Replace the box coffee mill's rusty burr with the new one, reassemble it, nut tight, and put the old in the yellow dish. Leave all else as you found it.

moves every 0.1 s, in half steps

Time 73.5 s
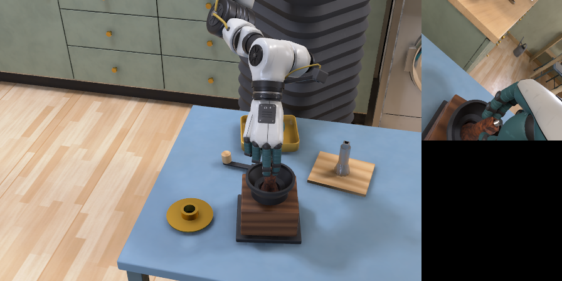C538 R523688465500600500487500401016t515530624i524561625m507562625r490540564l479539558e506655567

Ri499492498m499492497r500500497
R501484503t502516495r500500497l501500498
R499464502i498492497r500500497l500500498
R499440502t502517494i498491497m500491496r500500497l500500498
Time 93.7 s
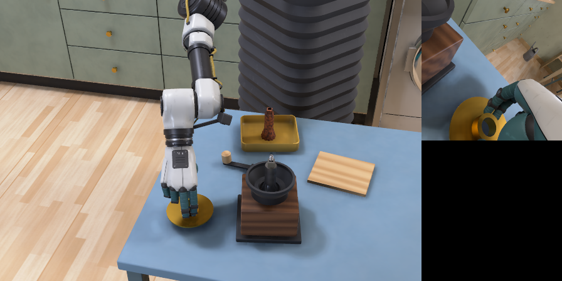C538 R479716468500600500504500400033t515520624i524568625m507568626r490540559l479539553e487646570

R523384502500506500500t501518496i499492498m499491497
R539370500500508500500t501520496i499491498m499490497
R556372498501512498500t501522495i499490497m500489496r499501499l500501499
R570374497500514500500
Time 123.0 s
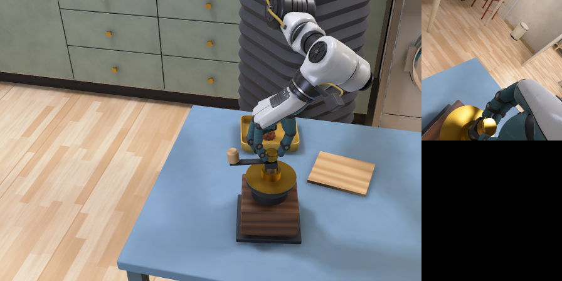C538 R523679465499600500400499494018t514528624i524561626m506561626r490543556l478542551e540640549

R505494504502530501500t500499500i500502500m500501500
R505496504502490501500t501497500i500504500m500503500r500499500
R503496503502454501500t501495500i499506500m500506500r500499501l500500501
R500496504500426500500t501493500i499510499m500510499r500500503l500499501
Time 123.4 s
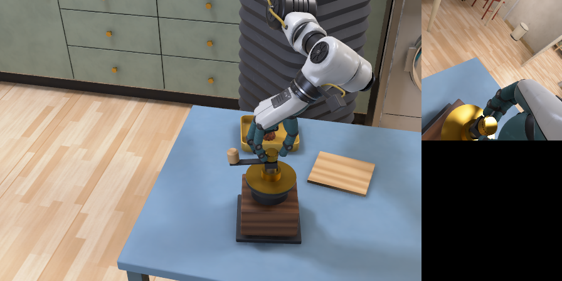C538 R523679465499600501402499482028t514524624i524567626m506567626r490541557l478542551e540639548

R500494504500412500500t500496500m500509499r500499504l501498505
R500496504501402498500t500498500i500504500m501504500r500499507l500499503
R499496502501392498500l501499505
R499496502500384500500i500499500m500498500r500500504l500499504
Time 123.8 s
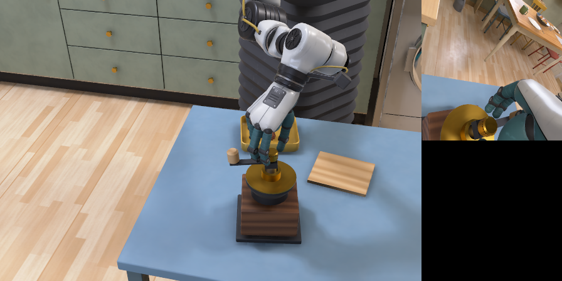C538 R523679465499600501436500423037t515521624i524573625m507573626r490540564l479540556e525653559

R501494503500382500500i500499500l501499504
R503494503501382498500r500500502l500500502
R503494503501382498500
R501496503501388498500
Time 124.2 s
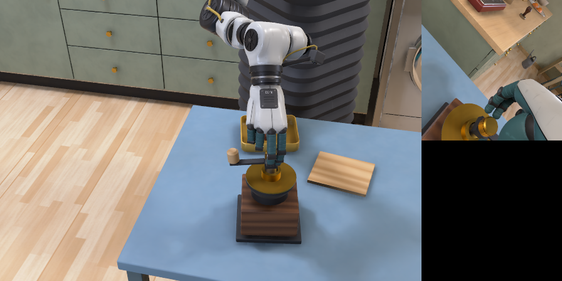C538 R523679465498600501511501401036t515521624i524572625m506572625r490540566l479539559e502651564

R499494502500398496500
R500494500501406496500
R500494500501410496500
R500496500501410498500
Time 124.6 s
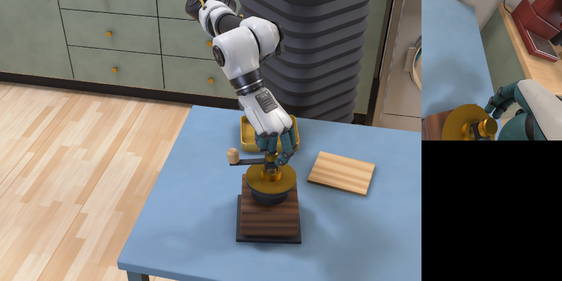C538 R523679465499600501569502428036t515521624i524572625m506572625r490540566l479539559e494642560

R499496502501414498500t500505500i500495500m500495500
R500494500501418498500
R501494503501430498500t500505500i500495500m500495500
R505494504500450500500t500504500i500495500m500495500
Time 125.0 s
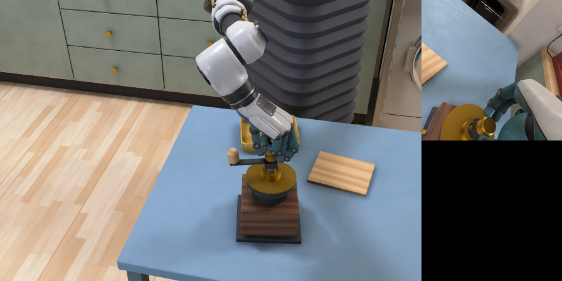C538 R523679465500600501596500472026t515526624i524567625m506567625r490540566l479539559e505633549

R504496506500470500500t500504500i500495500m500495500
Rt500499500i500495500m500495500
Ri500495500m500495500
R500496506499500502500i500494500m500495500
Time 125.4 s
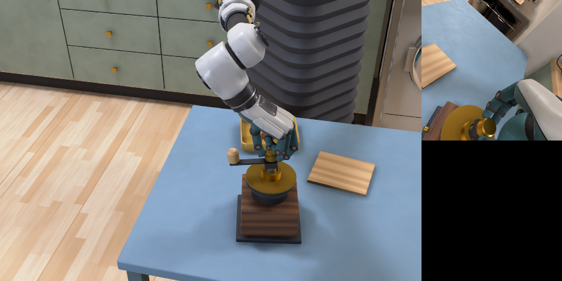C538 R524679465500600501598500481021t515525625i524562626m506561626r490540566l479539559e510629545

Rt501505499i500499499m500499499
Rt501512497i499497498m500498498r500500498l500500499
R499496504500502500500t502518496i499495498m500495497r500500497l501500497
R499494504498520499500t501517496i499493498m500493497
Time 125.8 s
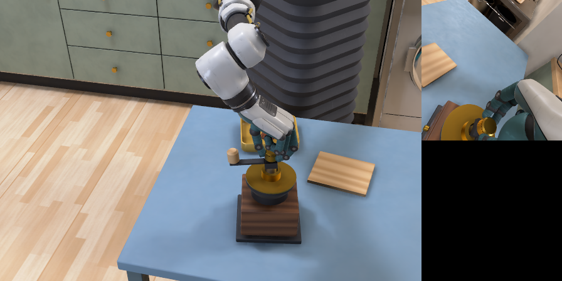C538 R523679465499600501598501480019t515528624i524562625m506561625r490540564l479539557e510629545

R500494504498542499500t501515496i499492498m500492497r500500497l501501497
R500496504499566502500i498491497r500500497
R500496504500580500500l500500498
R502496505498588499500r500500497l500500498
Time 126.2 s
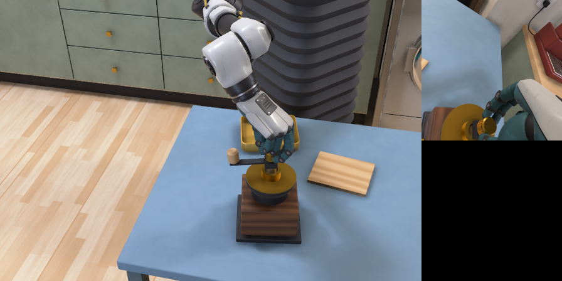C538 R523679465499600501579501438018t514529624i524562625m506562625r491540561l479540555e498638555

R502494505498590499500
R502496505498590499500t502514496r500501497l500501498
R503496503500594500500
R503496503499602502500
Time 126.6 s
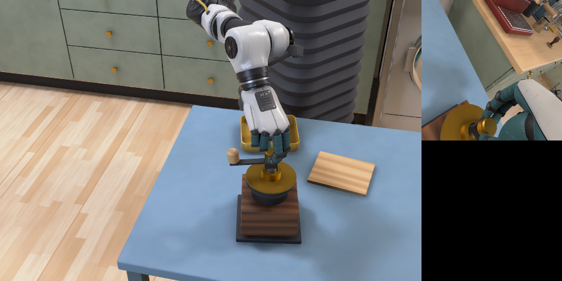C538 R523679465500600501527501404018t514529624i524562625m506562625r491541558l479541552e494646564

R503496503499608502500t503514496r499501498l500501499
R502496505499614502500
R502496505499618502500
R503496503499620502500
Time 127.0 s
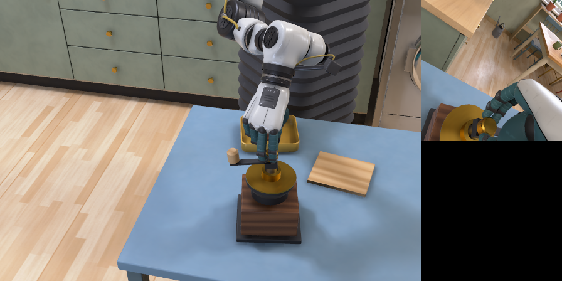C538 R523679465500600500451500413018t515529624i524562625m506562625r490542556l478542551e512654563

R503496503501618503500
R503496503501614503500
R505496504501608503500
R505494504501594503500
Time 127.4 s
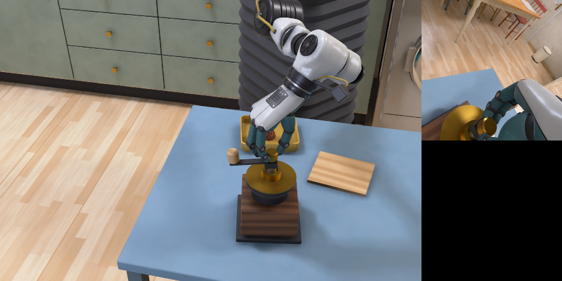C538 R523679465500600500405500470018t514529624i524562625m506562625r490542556l478542551e534647553

R505494504502578501500t502510497i499494498m500494497r500501500
R505494504500556500500t501503499i500498499m500498499
R505494504500530500500t500499500i500501500m500501500r500499500
R505494504502490501500t501497500i500503500m500503500r500499500
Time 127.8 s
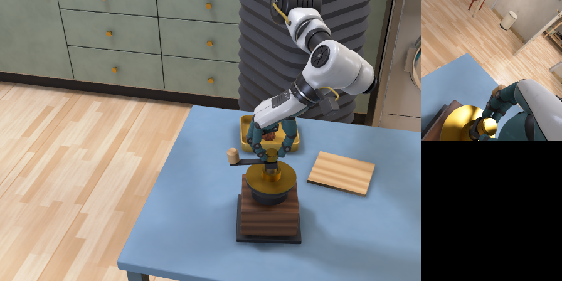C538 R523679465500600500400500501021t514527624i524563625m506564626r490542556l478542551e542635546

R505494504502454501500t501495500i500506500m500506500
R502496505500426500500t501493500i499510499m500510499r500499502l500498504
R500496506500412500500t500496500i499508500m500509499r500499506l500499503
R498496506502400501500i500504500m500504500r500499505l501498504
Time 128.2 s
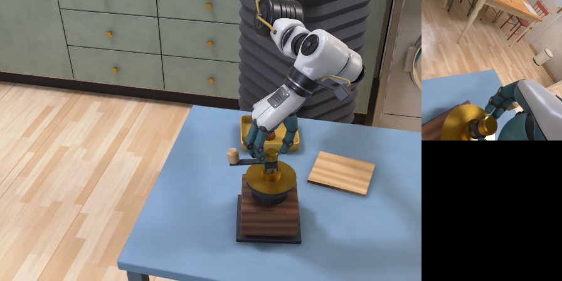C538 R523679465499600500412499452037t515521624i523573625m506574625r490540560l478540554e534648554

R499496502500392500500m500499500l501498503
R501496503501384498500r500500502l501499503
R501496503501382498500r500500502
R501494503501382498500r500500502l500500502
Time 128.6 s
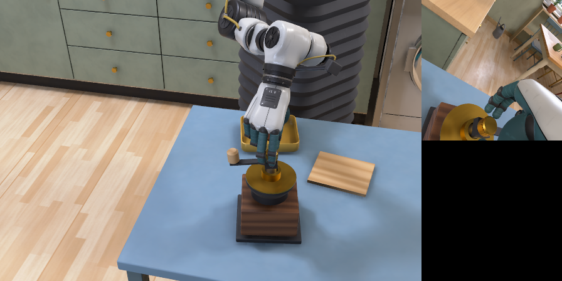C538 R523679465499600501472500404037t515521624i524573625m506572625r490540564l479539558e513654563

R503494503501382498500r500500502
R503494503501388498500r500500502
R502494501501398498500l500500501
R500494500501406496500
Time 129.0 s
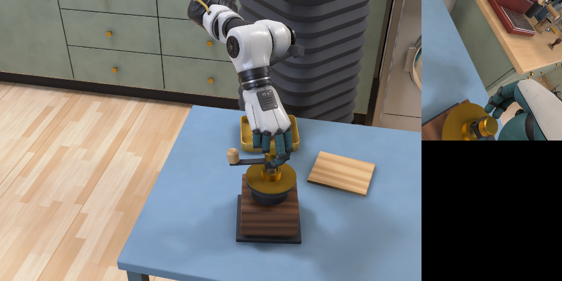C538 R523679466498600501544502410037t515521624i524573625m506572625r490540566l478539559e495646564

R500494500501410496500
R498496499501410496500
R500496500501412498500t500504500i500496500m500496500
R502494501501418498500
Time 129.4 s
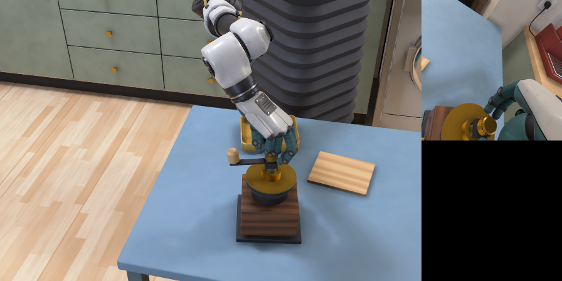C538 R523679465499600500588501452032t515523624i524571625m506570625r490540566l478539560e498638555

R503494503501432498500i500496500m500496500
R502494505501450498500t500503500i500496500m500496500
R502496505500470500500t500503500i500496500m500496500
Ri500496500m500496500
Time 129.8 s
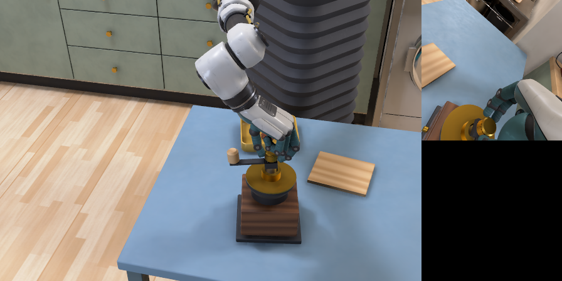C538 R523679465500600501598500480025t515526624i524566625m506565625r490540566l478539560e509629545

R500494506499496502500t500498500i500496500m500496500
Ri500496500m500496500
Ri500496500m500495500
Rt500501500i499500500m500499500
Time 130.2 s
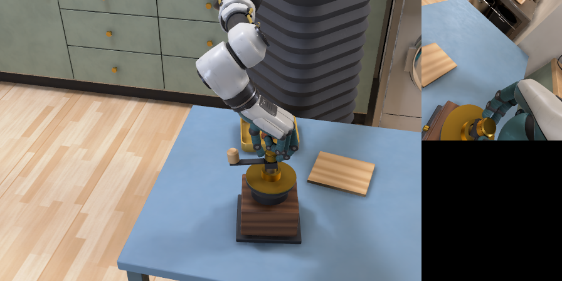C538 R523679465499600501598501481023t515524624i524562625m506562626r490540566l478539560e510629545

Rt501507499i499498499m500498499r500500499l501501499
Rt501513497i499495498m500495497r500500497l501501497
R500496504498508499500t501510498i499495499m500496498
R500496504498530499500t500509498i499494499m500495498r500500497l501500497
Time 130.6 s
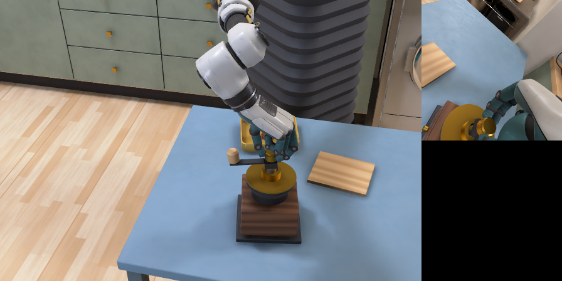C538 R523679465499600500597501477019t515527624i523562625m507561625r490540563l479540557e509630545

R500496504500552500500r500500497
R498496506500572500500t501510498m499495498l500500498
R500496504500584500500t502511498i499494498m499494498r500500497l500500498
R500496504498588499500t503513497i499493497m499492497l500500498
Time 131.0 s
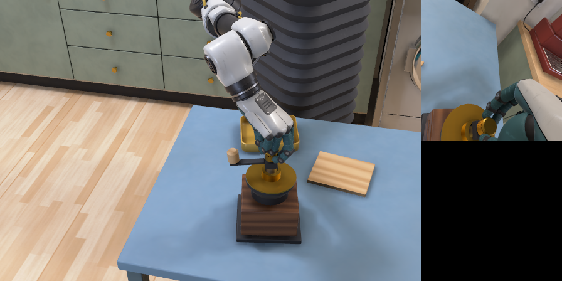C538 R523679465499600501575501434019t514528624i523562625m506562625r490540560l479539554e496639556

R502496505498592499500i499492497r500501497l500501498
R502496505497592501500l500501498
R503496503499598502500
R503496503500604500500r500501499l500501499
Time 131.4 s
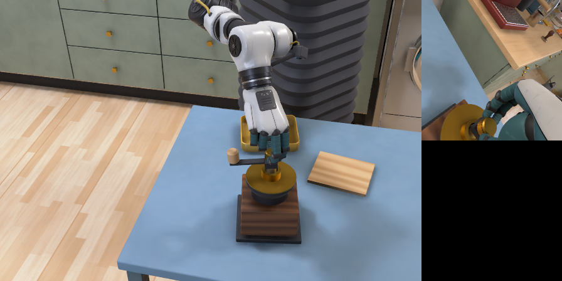C538 R523679465500600501520501402018t514529624i524562625m506562625r490541557l479541552e495647564

R503496503500610500500
R503496503499614502500
R502496505499620502500r499501499l500501499
R502496505499620502500
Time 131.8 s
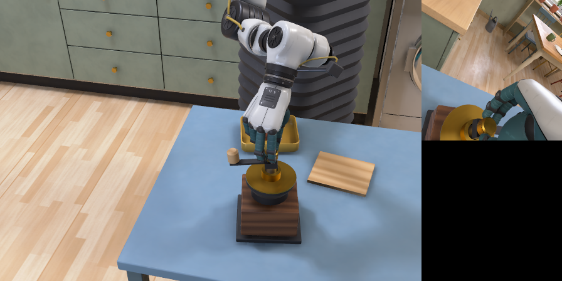C538 R523679465501600500445500417018t514529624i524562625m506562625r490542556l478542551e515654562

R503496503501616503500
R505496504501612503500
R505496504501602503500
R505496504501588503500
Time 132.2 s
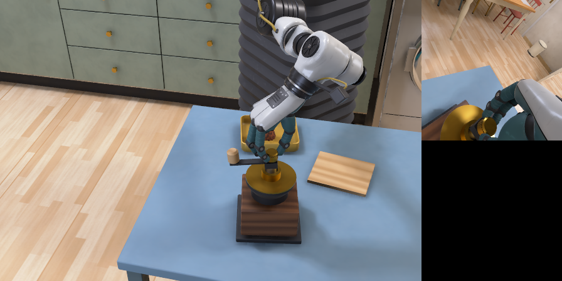C538 R523679465500600500403500475018t514529624i524561625m506561625r490542556l478542551e535646552

R505496504501570503500t502506499i499496499m500496499
R505496504501548503500t501500500i500501500m500499500
R505496504500516500500t500498500i500502500m500502500
R504496506500476500500t500496500i500504500m500504500
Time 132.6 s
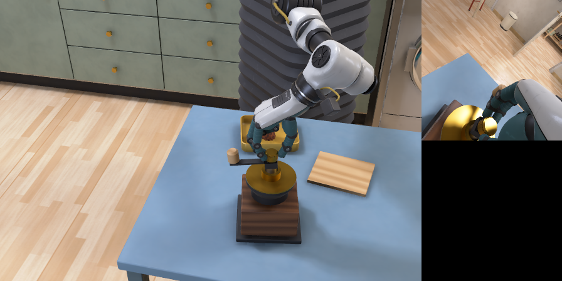C538 R523679465499600500400499499022t514527624i524564625m506564626r490542556l478542551e542635546

R502496505502442501500t500492500i500509500m500509499r500499502l500499501
R500496504502418501500t501495500i500509500m500510499r501497503l501497503
R499494502501406498500i500506500m501507500r500499506l500499504
R500496504501396498500i500501500m501501500r500500504l500500504
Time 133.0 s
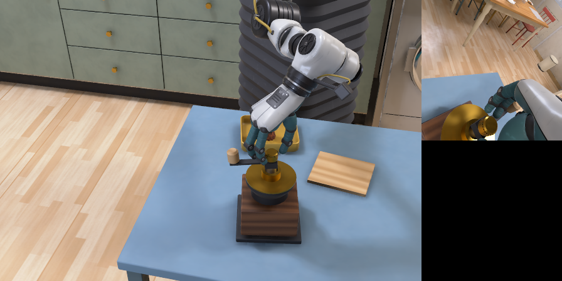C538 R523679465500600501416500446037t515522624i524573625m506574625r490540561l478540554e532649555

R501494503500388500500r500499503l501499504
R501496503500384500500r500500502l501499504
R501494503501382498500r500500502l501499503
R501496503501382498500r500500502
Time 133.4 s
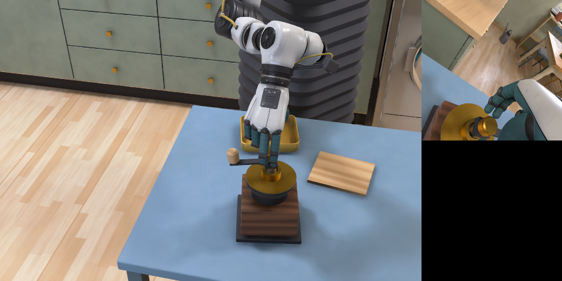C538 R523680465498600501480501402036t515521624i524572625m507573625r490540564l479539559e511654563

R501494503499384497500r500500502l500500501
R501494503499392497500
R499494502501402496500r500501501
R500494500501410496500
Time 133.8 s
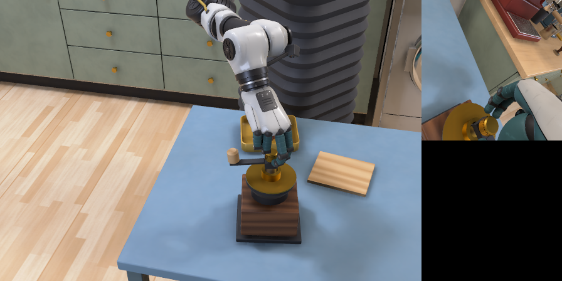C538 R523680466498600501550502413036t515521624i524572625m507573625r490540565l479539559e494645563

R501494498501412496500r500500501
R500494500501414498500t500501500i500498500m500498500
R500494500501418498500t500504500i500495500m500495500
R501496503501422498500
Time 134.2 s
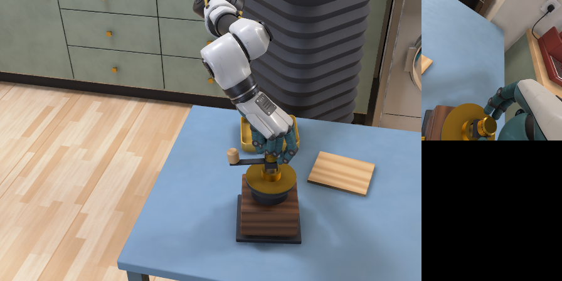C538 R523679465499600501589501455031t515524624i524569625m507569625r490540566l479539559e499637554

R503496503501436498500t500504500i500495500m500495500
R505494504500456500500t500503500i500495500m500495500
R502494505499476502500t500503500i500495500m500495500
Rt500498500i500495500m500495500
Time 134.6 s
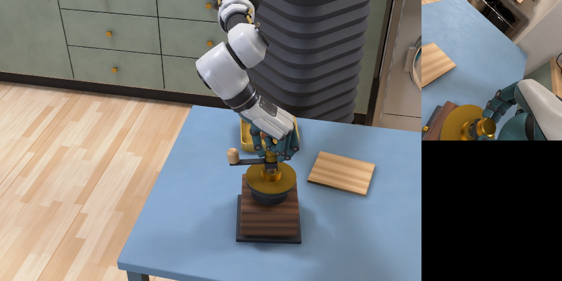C538 R523679465499600501598501481022t515526624i524563625m507563625r490540566l479539559e509629545

R500496506500498500500i500495500m500495500
Ri500499500m500498500
Rt501506499i499498499m500498499r500500499
R499496504499506502500t501513498i499495498m499496498r500500497l500500498
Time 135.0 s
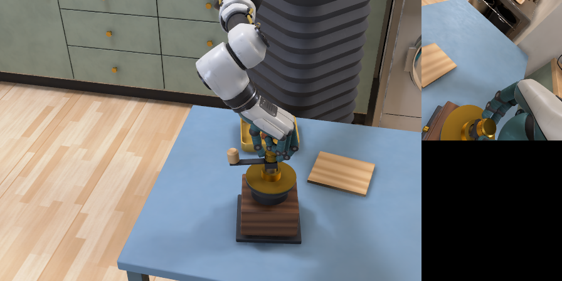C538 R524679465500600501598501481021t515526624i524561625m507561625r490540566l479539559e510629545

R499496504499528502500t501517496i498492497m499494497l501500497
R499494504497550501500r500500497
R498494506498570499500i498491497m500493497r500500497l501501497
R500496504498582499500m500492497r500500497
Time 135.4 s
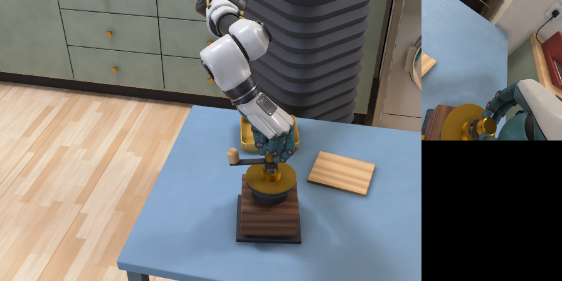C538 R523680465499600501585501447018t515528624i524561625m506561625r490540562l479540555e500637553

R500496504498590499500r500500497l500500498
R502494505498592499500r500500497l500500498
R502496505498592499500
R502496505500596500500r500501498l500501498
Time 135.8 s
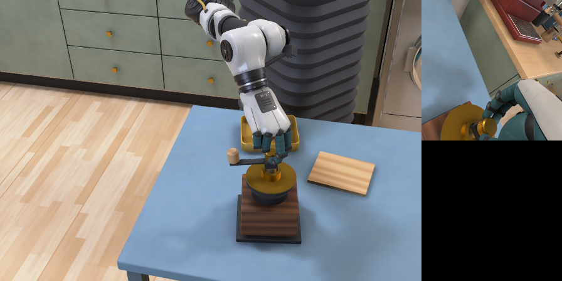C538 R523680465499600500538500408018t514528624i524561625m506562625r490540558l479540553e493644563

R502496505500602500500
R502496505499610502500
R502496505499616502500t503513497r499501499l500501499
R502496505499620502500
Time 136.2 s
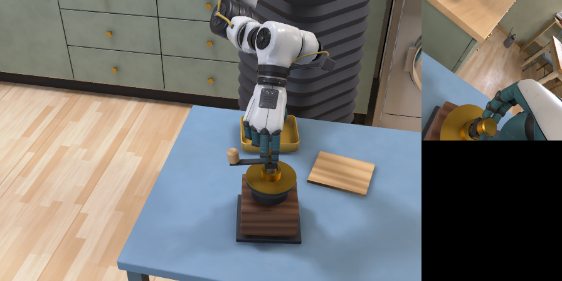C538 R523680465500600500465500406018t514528624i524561625m506562625r490541557l478541552e508653564

R502496505499620502500
R502496505501616503500r500501499
R505496504501612503500
R505496504501604503500
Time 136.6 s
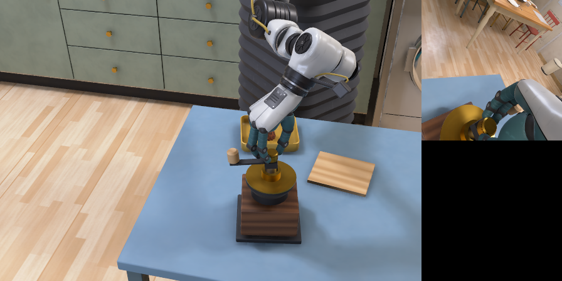C538 R523680465500600500409500458018t515528624i524561625m506561625r490542556l478542551e531649555

R505494504499590502500
R505494504499572502500t501508498i499495498m500495498
R505494504500550500500t500501500i500499500m500499500
R505494504502520501500t500498500i500502500m500502500
